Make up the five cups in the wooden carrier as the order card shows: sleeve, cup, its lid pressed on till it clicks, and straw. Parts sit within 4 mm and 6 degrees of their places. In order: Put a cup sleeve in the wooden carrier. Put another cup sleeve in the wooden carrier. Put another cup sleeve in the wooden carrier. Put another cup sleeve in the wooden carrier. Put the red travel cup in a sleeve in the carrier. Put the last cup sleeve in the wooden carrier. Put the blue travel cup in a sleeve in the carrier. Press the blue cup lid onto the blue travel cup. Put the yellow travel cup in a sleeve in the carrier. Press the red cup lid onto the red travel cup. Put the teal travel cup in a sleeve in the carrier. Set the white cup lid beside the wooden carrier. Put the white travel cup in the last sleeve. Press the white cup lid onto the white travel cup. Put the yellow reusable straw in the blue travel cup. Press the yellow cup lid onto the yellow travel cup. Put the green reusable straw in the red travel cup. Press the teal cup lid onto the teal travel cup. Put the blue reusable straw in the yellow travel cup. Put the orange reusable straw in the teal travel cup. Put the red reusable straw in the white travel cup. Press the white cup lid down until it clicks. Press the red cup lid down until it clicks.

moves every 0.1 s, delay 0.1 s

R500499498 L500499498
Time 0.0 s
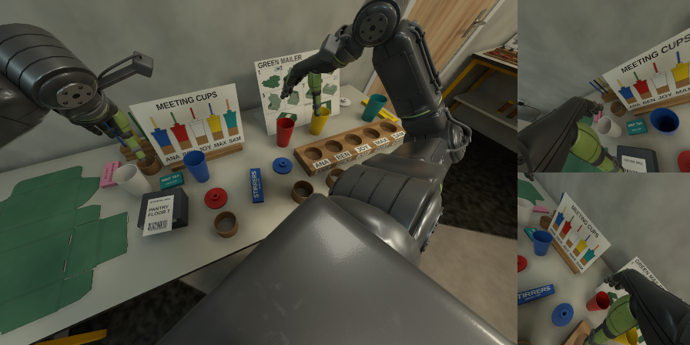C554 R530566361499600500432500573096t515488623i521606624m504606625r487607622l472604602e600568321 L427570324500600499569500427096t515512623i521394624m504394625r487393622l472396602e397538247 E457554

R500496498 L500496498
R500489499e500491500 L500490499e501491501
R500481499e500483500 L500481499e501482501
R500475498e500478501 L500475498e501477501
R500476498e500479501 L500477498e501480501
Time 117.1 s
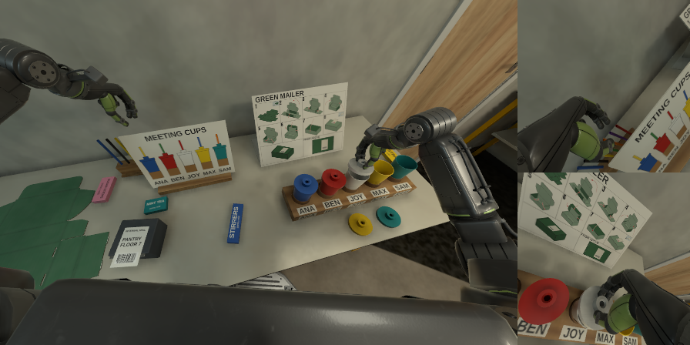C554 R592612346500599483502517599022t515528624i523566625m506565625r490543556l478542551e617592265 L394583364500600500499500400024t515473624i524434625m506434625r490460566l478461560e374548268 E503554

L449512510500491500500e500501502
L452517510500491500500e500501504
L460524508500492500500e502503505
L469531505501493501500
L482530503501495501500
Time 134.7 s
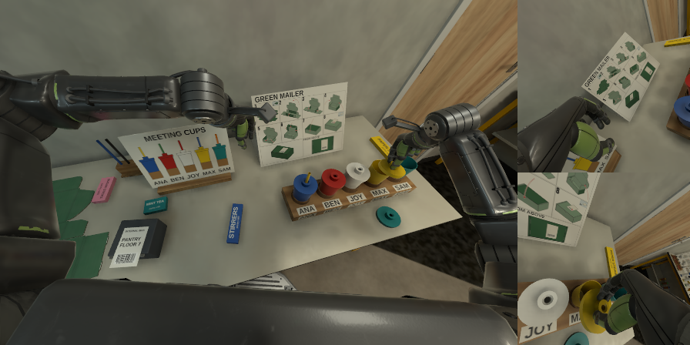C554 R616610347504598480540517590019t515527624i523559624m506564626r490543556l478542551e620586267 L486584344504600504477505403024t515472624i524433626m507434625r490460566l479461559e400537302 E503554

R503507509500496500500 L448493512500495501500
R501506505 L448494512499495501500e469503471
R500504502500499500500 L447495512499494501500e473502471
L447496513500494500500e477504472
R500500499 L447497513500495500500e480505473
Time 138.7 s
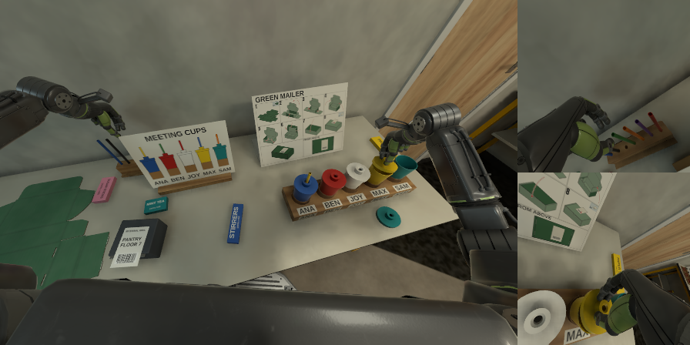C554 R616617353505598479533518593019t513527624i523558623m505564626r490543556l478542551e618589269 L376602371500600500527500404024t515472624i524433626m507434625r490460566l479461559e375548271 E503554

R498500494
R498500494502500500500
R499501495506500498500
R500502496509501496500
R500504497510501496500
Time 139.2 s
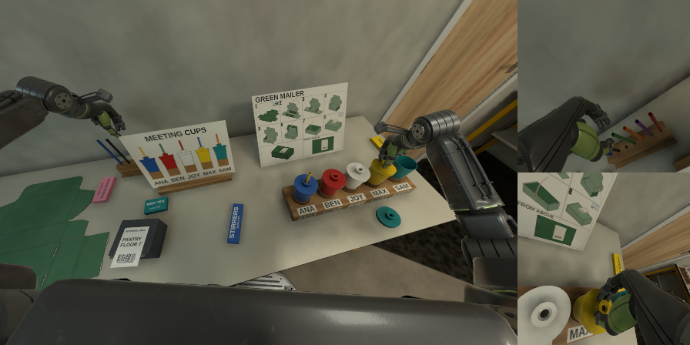C554 R615618351508599486534511594019t514527624i523558624m506564626r490543556l478542551e620590263 L376602371500600500527500404024t515472624i524433626m507434625r490460566l479461559e376548271 E503554

R500505498509500497500
R501507499505500499500
R501510499
R501513499
R501515499m500490496
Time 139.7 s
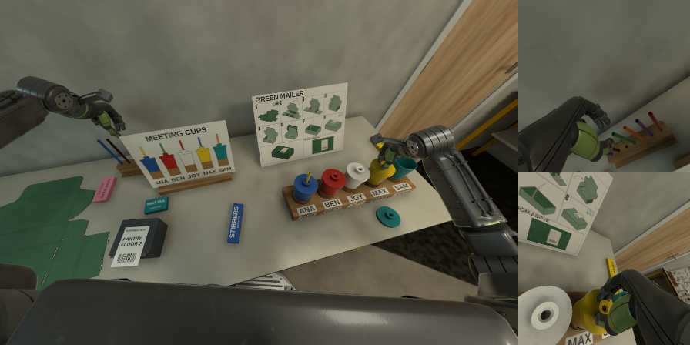C554 R616620352511599497534499594019t514527624i523558623m505563625r490543556l478542551e621592259 L376602371500600500527500404024t515472624i524433626m507434625r490460566l479461559e376548272 E503554

Rt502514497m500492498
hold
R501507499
R501499499
R501491499
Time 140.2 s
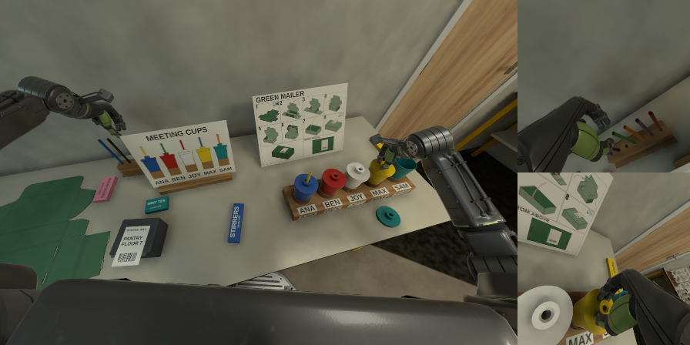C554 R616620352511599496534500594019t514527624i523558623m505564625r490543556l478542551e621592260 L376602371500600500527500404024t515472624i524433626m507434625r490460566l479461559e376549272 E503554

R500485499
R500483498
R500487497
R500492498t499512497m500490496
R500495500
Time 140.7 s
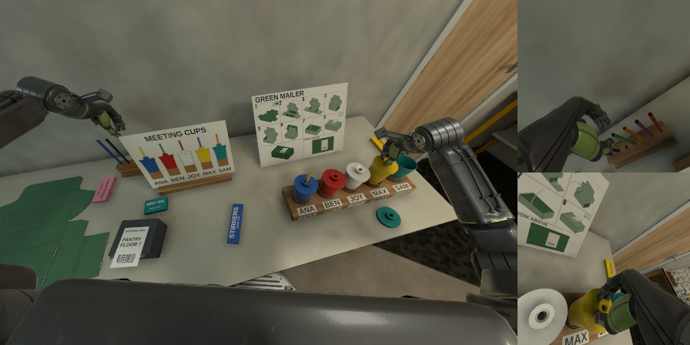C554 R615614351511599495534501594019t516528624i523559624m506565626r490543556l478542551e621590260 L376602371500600500527500404024t515472624i524433626m507434625r490460566l479461559e376548271 E503554

hold
hold
Rt498512497 L501499499
hold
R500498498
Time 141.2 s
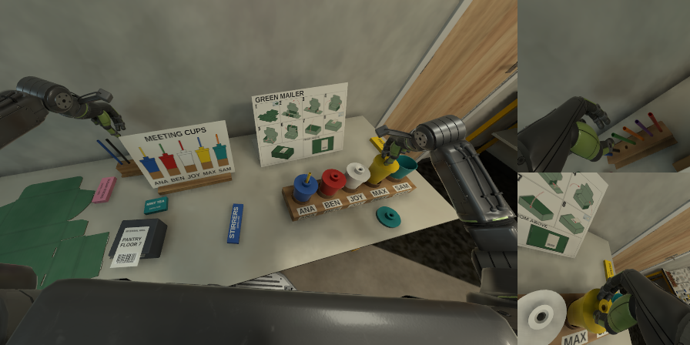C554 R615613351511599495534501594019t515528624i523559624m506565626r490543556l478542551e621590260 L376602371500600500527500404024t515472624i524433626m507434625r490460566l479461559e376548271 E503554

hold
hold
R502508499t498510497 L501508498
R503516499501500500500t498508498i500499500m500492496 L502517497
R502516499t498507498i500501500 L501522497
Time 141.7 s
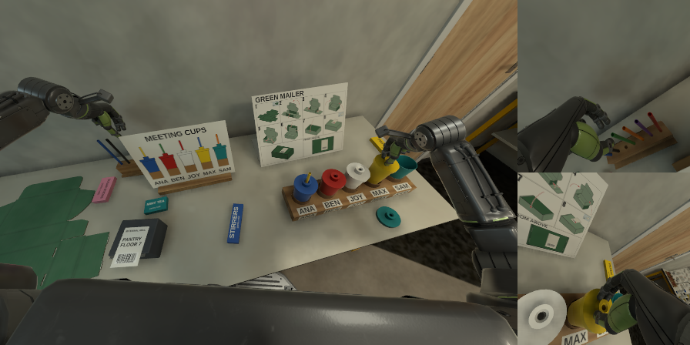C554 R616615351511599495534501594019t515528624i523559624m506565626r490543556l478542551e621590260 L376604371500600500527500404024t515472624i524433626m507434625r490460566l479461559e376549271 E503554

R501510499t498506498m501493497 L500521498
R500505499t499506499i500502501 L500513498
Rt499506499l501499500
Rt499506499m499494498r500500501l501499501
Rt499504499m499496499 Lt500495500i500507500m500505500
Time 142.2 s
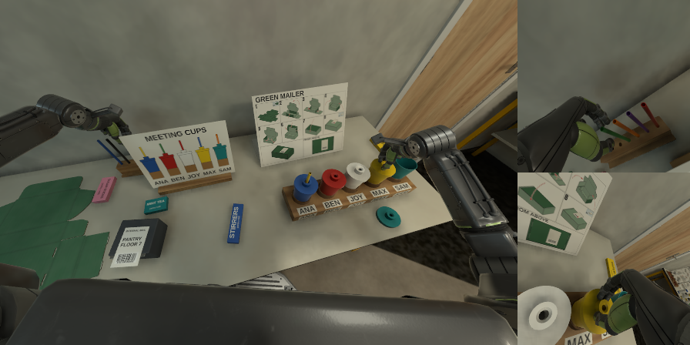C554 R616620351511599496534500594021t514526624i523561625m507564625r490543556l478542551e621592258 L376612370500600500527500404024t515472624i524433626m507434625r490460566l478461559e376551272 E503554

Rt500502500m500498500r500501500l500501500
Rt500499500i500501500m501501500r500500499 Li500507499m500505500
Rt500497500i500503500m501503500 Lt500496500i500507499m500505500
Rt500495500i500505500m500505500 Lt500496500i500506500m500505500
Rt501493500i500512501m500509500r500499502l501498502 Lt500496500m500505500
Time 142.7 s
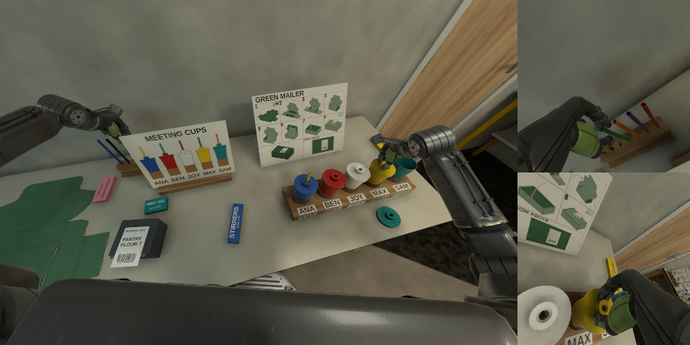C554 R616620351511599496534500594025t514524624i523562624m507567626r490543556l478542551e620592258 L376612370500600500527500404010t515466624i524443625m507441625r490460566l479461559e376551272 E503554

Rt501493500i501514501m499507500r500498507l500499503 Lt500496500i500505500m500505500
Rt501494500i501514501m500504500l501498505 Lt500496500i500505500m500505500
Ri501510500r500499503l500499502 Lt500499500i499503500m500503500
Rt501497500i501507500r500500502l501498504 Lt500495498i499502498m499502498r500500499
Rr500500502 Lt500494498r500500497l501500498
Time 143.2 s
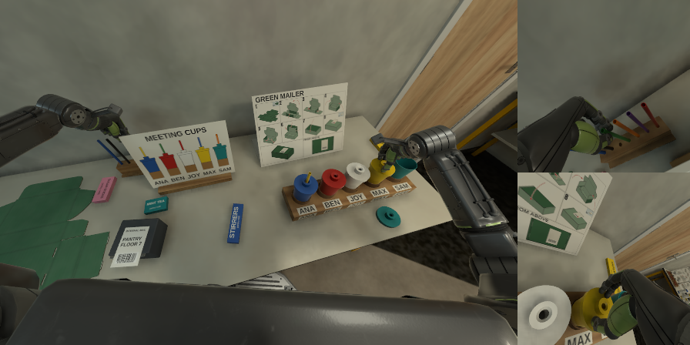C554 R616620351511599496534500594043t515517624i524577625m507574626r490540563l478540556e620592258 L376612370500600500527500404002t515464625i524449626m507446626r490460566l479461559e376551272 E503554

Rt501503500i500501500m499498499r500500503l501499503 Lt501491498i499503499m500504499
Rt500508500i499497500m499496499r500500501l500501500 Lt500494499i500502500m500504499r500500497l501500497
Rr500500497l500501498 Lt500496499i499503499r500500497
Rr500500497 Lr500499498l500499498
Rt500504499i500496500r500500497l501500498 Lt500495498i499502499r500499498
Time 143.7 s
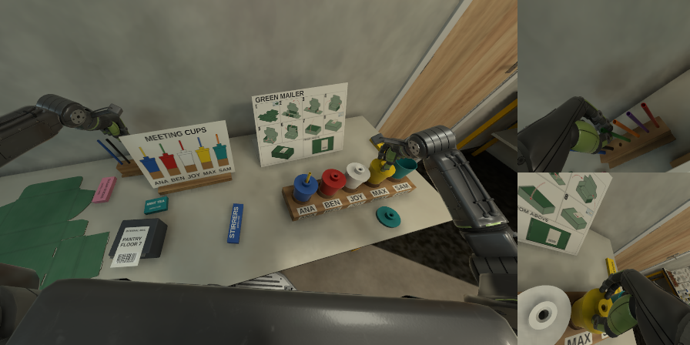C554 R616620351511599497534499594035t515523624i523577625m506570625r490540563l478540557e620592258 L376612370500600500527500404000t515462625i524449625m506446626r490460562l479461556e376551272 E503554

R501499498t500496500i501496500m500503500r500500502l500500502 L501496499
R501489498500500501500i501495500r500501503l500500502 L501486499501500501500
R501478498500501501500t500493500i501497500m500505500 L501473499
R501474495500503500500t500496500i500501500r500500502l500500501e502495505 L501460498e499488498
R502479490500506499500t500498500e504493503 L501451496l500500499
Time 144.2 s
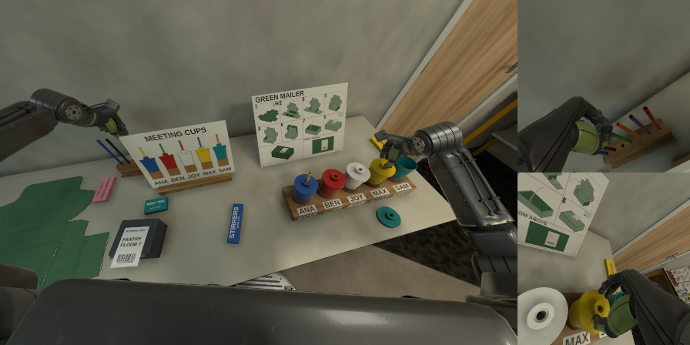C554 R616614351510599497535500593040t515519624i524573625m506574625r490541565l478540558e621590259 L376604370499600501527501404000t515462624i524449625m506446626r490459561l479460555e375548270 E503554

R505489480499511498500 L502447495500501500500t499494498
R508499470498514497500l501500501 L503447494500502500500
R510507460498515497500 L506447493499504500500
R512511453498515497500 L509447493499505500500m500504498r500499499
R512515451497515497500 L515448493500507500500l500499500
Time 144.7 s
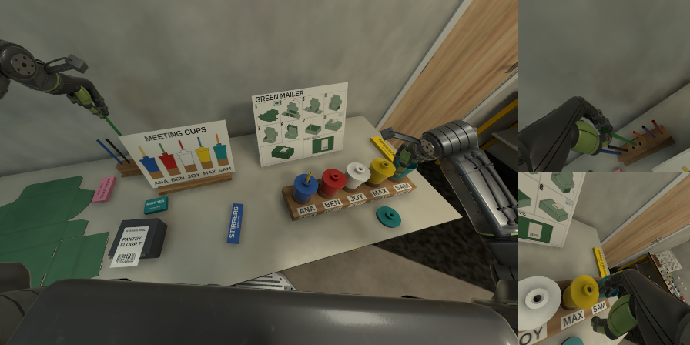C554 R620612336513599492556499583042t515518624i524575625m506576625r490540566l479539559e626587248 L378576368499600500523500403000t515462624i524449625m506446626r490459560l478460554e375542270 E503554

R511521454497516497500 L519451493500509500500e504486505
R509531463497515498500 L525455493500511499500e505484507
R507540473497513498500 L531459494500513499500
R504545483497509498500 L537466494500515500500
R502543491498505499500 L543471494500517500500
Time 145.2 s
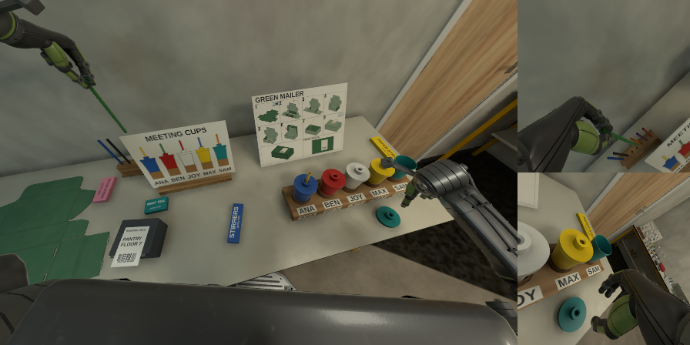C554 R625629316515597483576500565042t515518624i524575625m506576625r490540566l479540560e625591235 L391552365500600501502501400000t515462624i524449625m506446625r490458560l478459554e378535274 E503554

R501535496499503500500 L547477494500517499500
R500525498 L549481494500516499500
R499513499 L550486494499515499500e510489512
L551489495499514500500
L552490495500513500500
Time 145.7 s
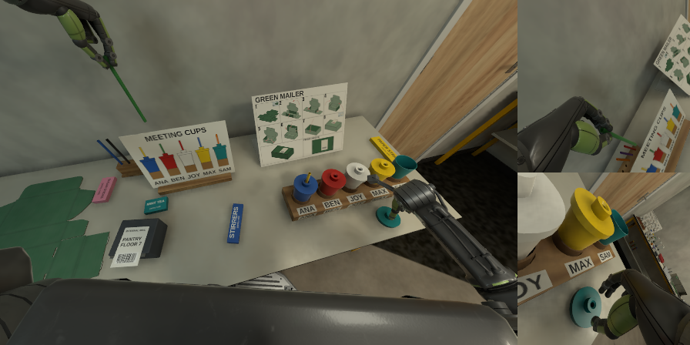C554 R625643314514597481578501562042t515518624i524575625m506576625r490540566l479540560e622596234 L418541363501600500472500404000t515462624i524449625m506446625r490458560l478459554e383530281 E503554

L553492495500512499500
L552494495500511499500
L552496495500510500500e517491517
L552497495500509500500e518490516
L552497494501509500500e520491517
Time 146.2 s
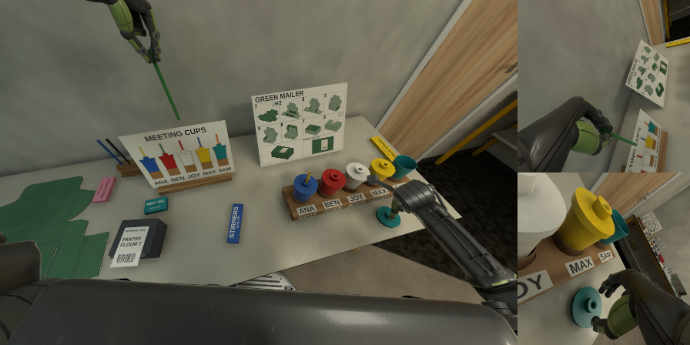C554 R625643314514597481578501563042t515518624i524575625m506576625r490540566l479540560e622596234 L447538361500600500452500412000t515462624i524449625m506446625r490458560l478459554e392525291 E503554

L551499494501508500500e521493518
L552500494500507499500e523493518
R500499499 L552502493500507499500e524493517
L551504492501507500500
L550505492501506500500
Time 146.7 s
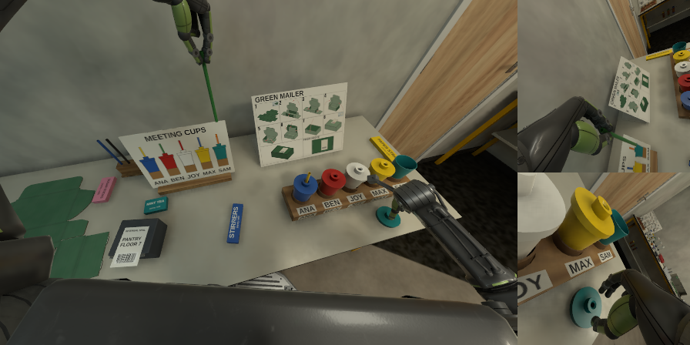C554 R625643314514597481578501563042t515518624i524575625m506576625r490540566l479540560e622595234 L476539358500600501440501420000t515462624i524449625m506446625r490458560l478459554e405521300 E503554

L550506491500505499500
L550507490501505499500e529495514
L549509490501505499500e531495513
L549510489501504499500e532497512
L548512488501504499500e533499512
